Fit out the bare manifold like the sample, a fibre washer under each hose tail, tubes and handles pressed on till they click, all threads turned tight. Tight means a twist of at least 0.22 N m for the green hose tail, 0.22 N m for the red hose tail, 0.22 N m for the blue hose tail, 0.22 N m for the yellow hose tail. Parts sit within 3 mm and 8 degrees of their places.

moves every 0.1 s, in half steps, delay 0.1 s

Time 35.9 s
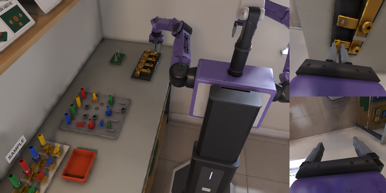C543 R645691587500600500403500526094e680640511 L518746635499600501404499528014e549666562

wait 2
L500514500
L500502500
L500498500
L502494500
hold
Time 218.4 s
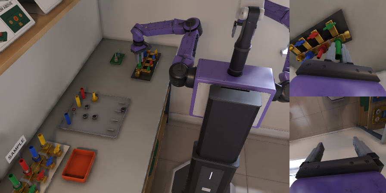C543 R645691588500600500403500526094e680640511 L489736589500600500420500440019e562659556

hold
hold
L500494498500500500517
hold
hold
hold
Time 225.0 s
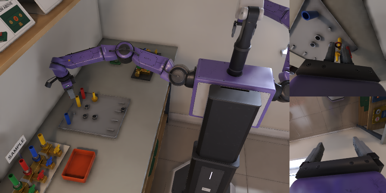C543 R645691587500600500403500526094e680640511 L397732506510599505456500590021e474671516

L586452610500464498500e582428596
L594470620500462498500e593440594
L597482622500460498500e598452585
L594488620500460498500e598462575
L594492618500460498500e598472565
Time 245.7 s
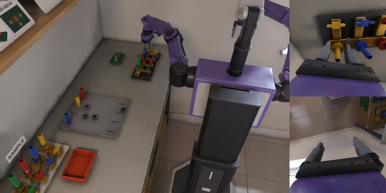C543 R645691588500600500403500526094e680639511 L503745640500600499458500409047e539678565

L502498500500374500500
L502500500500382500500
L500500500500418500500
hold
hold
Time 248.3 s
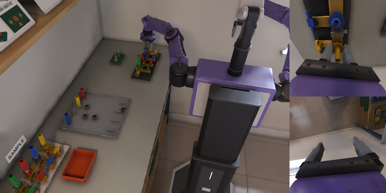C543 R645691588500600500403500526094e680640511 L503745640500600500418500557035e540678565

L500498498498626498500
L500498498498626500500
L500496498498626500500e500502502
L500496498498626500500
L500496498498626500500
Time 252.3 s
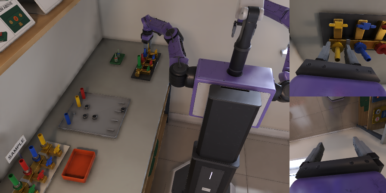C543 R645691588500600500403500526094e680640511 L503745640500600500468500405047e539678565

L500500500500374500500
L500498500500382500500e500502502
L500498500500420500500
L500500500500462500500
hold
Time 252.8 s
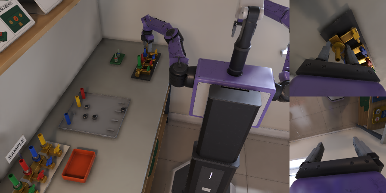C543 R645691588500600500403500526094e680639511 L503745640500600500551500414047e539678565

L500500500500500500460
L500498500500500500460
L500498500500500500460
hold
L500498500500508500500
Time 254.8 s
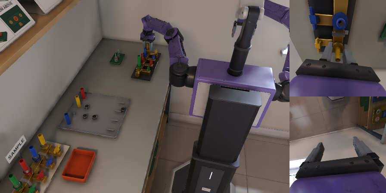C543 R645691588500600500403500526094e680639511 L503745640500600500412500548035e539678565

L500498498500626498500
L500498498498626498500
L500496498498626498500e498504498
L500496498498626500500
L500496498498626500500
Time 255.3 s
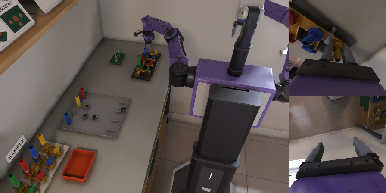C543 R645691588500600500403500526094e680639511 L503746640500600500496500600035e539678565

L500496498498626500500
L500496498498626500500
L498496498498626500500e496504501
L500496500500620500500
L500496500500582500500
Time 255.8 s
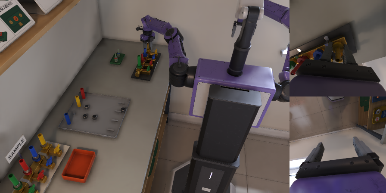C543 R645691588500600500403500526094e680639511 L503746640501600500583500556035e539678565

L500496500
hold
hold
L500496500500500500512
hold
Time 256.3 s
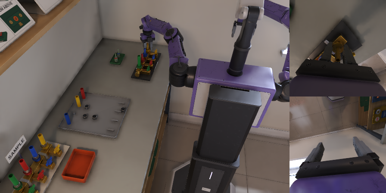C543 R645691588500600500403500526094e680639511 L503746640500600500595500532035e539678565

hold
hold
L500500500500492500500
L500500500500454500500
L500500500500412502500
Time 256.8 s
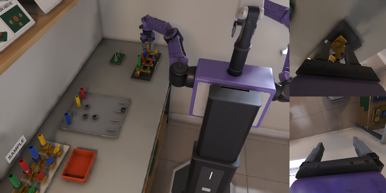C543 R645691588500600500403500526094e680639511 L503745640500600500593500536047e539678565

L500500498500384502500e505504503
L500500498500376500500
L502500500500374500500
L500500500500374500500
L500500500500376500500e500504502
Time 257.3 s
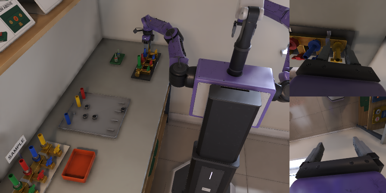C543 R645691588500600500403500526094e680640511 L503745640500600500526500596047e539678565

L500498500500376500500
L502498500500376500500
L500498500500374500500
L500500498498374500500e500506500
L500500500498374500500
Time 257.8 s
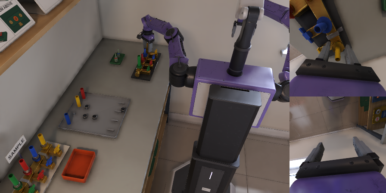C543 R645691588500600500403500526094e680640511 L503745640500600500432500573047e539678565

L500502500500374500500
L500500500500374500500
L500498500500376500500
L500498500500376500500e500502500
L500500500500374500500
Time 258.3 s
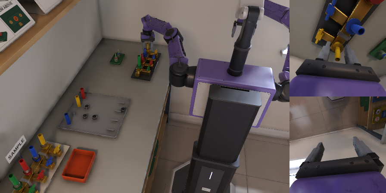C543 R645691588500600500403500526094e680639511 L503745640500600500402500480047e539678565

L502500498500374500500
L500500500500374500500
L500500500500376502500e504504501
L500500500500376500500
L502500500500376500500
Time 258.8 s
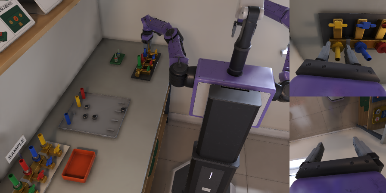C543 R645691588500600500403500526094e680639511 L503745640500600500466500406047e539678565

L500498500500374500500
L500498500500374500500e500500500
L500498500500374500500
L500500500500382500500
L500500500500420500500
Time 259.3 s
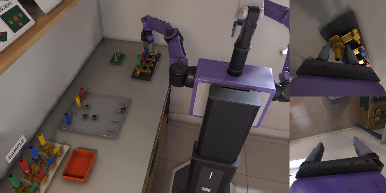C543 R645691588500600500403500526094e680639511 L503745640500600500562499422047e539678565

L500500500500462500500
hold
L500500500500500500460
L500500498500502500460
L500500498500500502465
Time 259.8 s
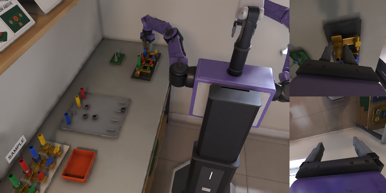C543 R645691587500600500403500526094e680639511 L503745640501600500580499440035e539678565

hold
L500500500500508500500
L500500500500546500500e502508500
L500500500500590500500
L500500500500618500500
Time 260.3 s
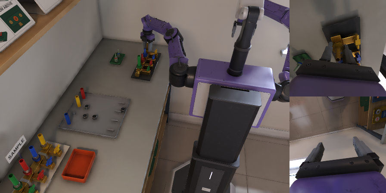C543 R645691588500600500403500526094e680639511 L503745640500600500569499427035e539678565

L500500500500624500500
L500500500500626500500e504502499
L500500500500626500500
L500500500500626500500
L500500500500626500500
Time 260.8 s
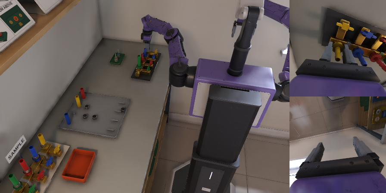C543 R645691588500600500403500526094e680639511 L503745640500600500475500403035e539679565

L500500498500626498500e500502500
L500500498500626498500
L500498500500626498500
L500498500500626500500
L500498500500628500500e504502499
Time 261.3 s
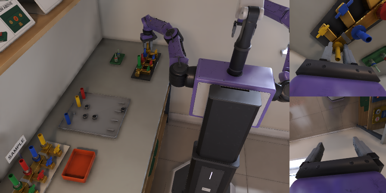C543 R645691588500600500403500526094e680639511 L503745640500600499404500471035e539678565

L500498500500628498500
L500498500500626498500
L500498500500626498500
L500498500500626498500e500500498
L500498500500626498500
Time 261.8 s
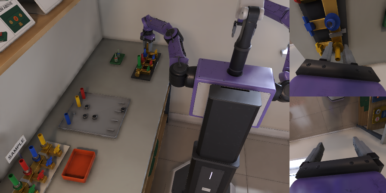C543 R645691587500600500403500526094e680639511 L503745640499600500426500567035e539678565

L500498500500626498500
L500498498500626498500
L500498498498626498500e496502501
L500498498498626500500
L500498498498628500500
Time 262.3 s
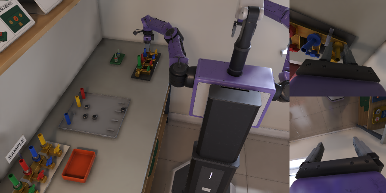C543 R645691588500600500403500526094e680640511 L503745640500600500519500598035e539678565

L500498500498620500500e498504498
L500498500498582500500
hold
hold
hold
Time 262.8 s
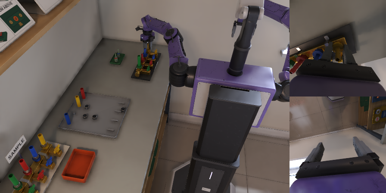C543 R645691588500600500403500526094e680639511 L503745640500600499575500566034e539678565

hold
hold
L500496498
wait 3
L500494500500502500513
hold
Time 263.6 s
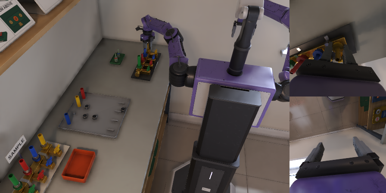C543 R645691588500600500403500526094e680639511 L503745640500600499575500566035e539678565

hold
hold
L500498500
L500478498
L500452498
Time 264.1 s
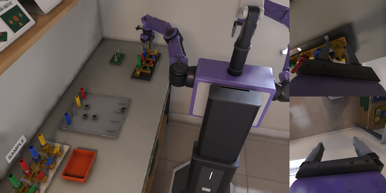C543 R645691588500600500403500526094e680639511 L503744640500600499576500565048e539678565

L497424493
L489406484500494500500
L463408454500480500500e517436482
L432424423500466500500e524432479
L409448399500458500500e524438477
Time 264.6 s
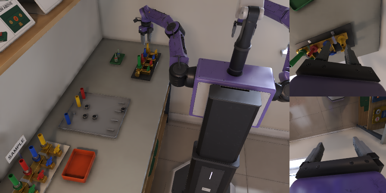C543 R645691588500600500403500526094e680639511 L499726635500600500571500571048e540668563

L401468389500452500500e512448479
L399486385498450500500e501462482
L398496383498450500491e488474488
L398502383498450500500e478482492
L396506383498450500500e468488494
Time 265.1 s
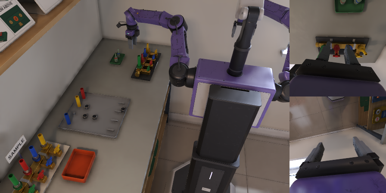C543 R645691588500600500403500526094e680640511 L476720609501600500539499592039e542656558

L396510383498450500500e456492496
L397514385500450500500e448496496
L399516385500450500500e442502495
L399518385498450500500e433504490
L399520385498450502500e426508488
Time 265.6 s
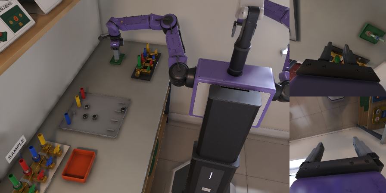C543 R645691588500600500403500526094e680639511 L452723581501600501498499600039e532654557

L399522385498450502500e420512485
L400524385500450500500e415516480
L401524387500452500500e409520473
L399526389500452502500e406524465
L401528389498452502500e404528457
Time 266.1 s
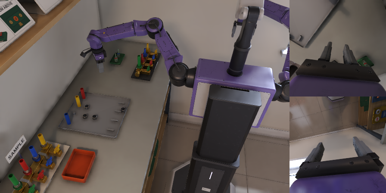C543 R645691588500600500403500526094e680639511 L428729555501600501459500591039e512657552

L407528396498454502500e409530452
L414528404500458502500e417532449
L430526422500466502500e430532452
L446524439500474502500e443530460
L464524462500482502500
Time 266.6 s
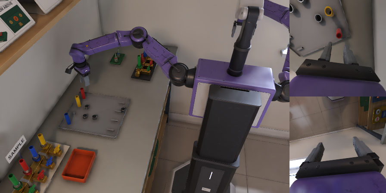C543 R645691587500600500403500526094e680640511 L408735532501600500431500572039e491664541

L480524479500490502500
L490518492
hold
hold
hold
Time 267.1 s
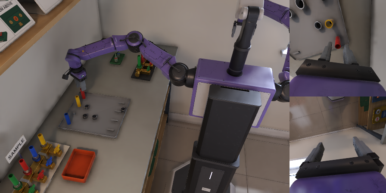C543 R645691588500600500403500526094e680639511 L404739528500600501427500568039e486668537

L502522500498500500500
L502544502
L500556500498498500500
L500550502
L500538500
L502526500
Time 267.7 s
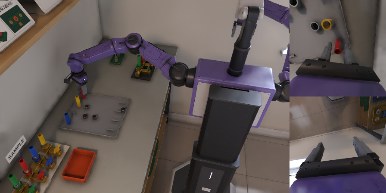C543 R645691588500600500403500526094e680639511 L404748528500600499426500567039e485671537

L500514500
L500510500
hold
hold
L502500500
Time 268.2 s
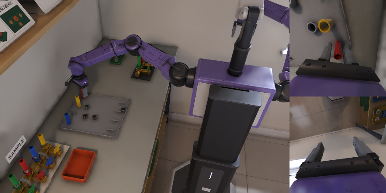C543 R645691588500600500403500526094e680639511 L404752528500600500426500567039e484673537

L502500500500500500462
hold
hold
hold
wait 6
L500478500
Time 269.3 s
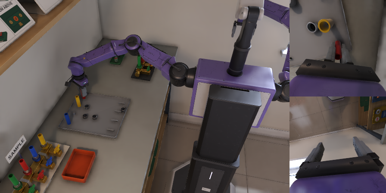C543 R645691588500600500403500526094e680639511 L405753528500600500426500567019e484673537

L502454502
L514428511500494500500e524470518
L532420527500486500500e540462529
L556422548500476500500e561454543
L576434565500468500500e577452550
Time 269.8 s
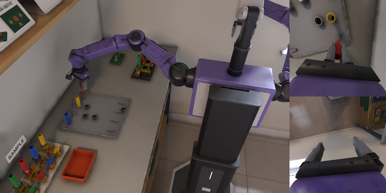C543 R645691587500600500403500526094e680639511 L408740531500600500422500563019e488668540

L588444575500462498500e589454550
L592452578500460498500e592460545
L595458580500458498500e593466539
L595462582500458498500e594470533
L597466583500458498500e593476527
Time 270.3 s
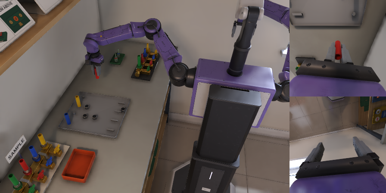C543 R645691588500600500403500526094e680639511 L428727549499600500407499536019e509657551

L597470583500458498500e591478519
L597472583500456498500e590482513
L597472583500456498500e585484508
L598474585502456498500e582488505
L598476585502458498500e579490499
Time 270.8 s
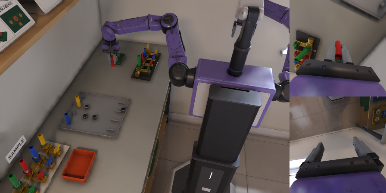C543 R645691588500600500403500526094e679640511 L451720568500600499400500502019e531653556

L598480585500456498500e575492496
L598482585500456498500e568494493
L598484587500456500500e564496492
L598486585502458500500e557498491
L595490582502458498500e549502493
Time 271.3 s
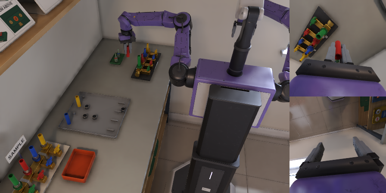C543 R645691588500600500403500526094e680640511 L474716588500600500406500467019e549651555

L590494576502460498500e542506494
L578502566500466498500e532510498
L561510553500474500500
L539520533500482500500
L520528519
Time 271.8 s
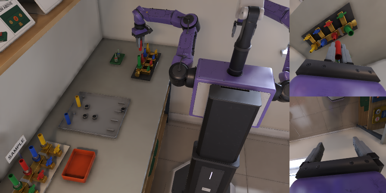C543 R645691588500600500403500526094e680639511 L492716604500600500418500442019e558653554

L507524507
L500518502500498500500
hold
hold
hold
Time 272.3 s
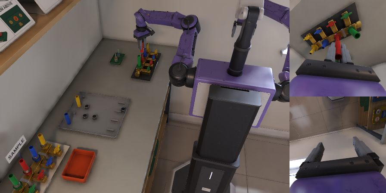C543 R645691588500600500403500526094e680639511 L493720606500600500420500440019e559655555

L502510500
L502518502
L502522502
L500518502
L500518500
L500520498
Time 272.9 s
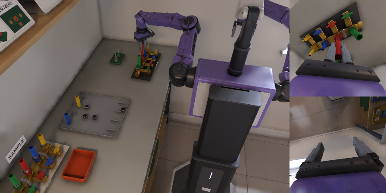C543 R645691588500600500403500526094e680639511 L494724606500600500420500440019e559656555

L500528498e503518507
L500536500e504522509
L500542500e502522510
L500542500e500520508
L500536500e498518509
